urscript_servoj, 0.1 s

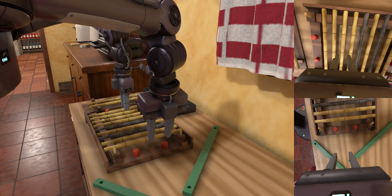R joints 110 49 -116 88 -73 23 30, 528 -259 143, -3 19 -98, 99 17 1, 37. L joints 103 24 -113 95 -71 10 -9, 487 91 93, 0 0 -100, 17 -99 0, 25. Torso joints 629. Base. Camera 385 -742 430, 21 91 -35, 97 -24 -3
servoj([1.9137, 0.8498, -2.0324, 1.5445, -1.2666, 0.3954, 0.5278]) # right
rq_move(169) # right
servoj([1.7994, 0.4167, -1.9782, 1.6634, -1.2354, 0.1734, -0.1646]) # left
rq_move(197) # left
set_torso([0.629])
set_base([0.000, 0.000, 0.0000])

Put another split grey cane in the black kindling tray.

servoj([1.9161, 0.8495, -2.0316, 1.5452, -1.2690, 0.3966, 0.5285]) # right
servoj([1.7916, 0.2741, -1.9682, 1.5619, -1.2359, 0.2066, -0.1180]) # left
set_torso([0.627])
set_base([0.000, 0.000, 0.0001])
